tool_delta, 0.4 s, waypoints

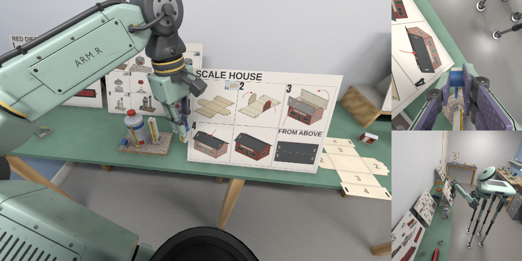R -34 288 308, 13 99 -6, -64 3 -77, 16. Base. Head 7 45. Camera 467, 0 70 71, 100 0 0

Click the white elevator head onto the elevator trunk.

R500500500500500500492 B500509500 E500500
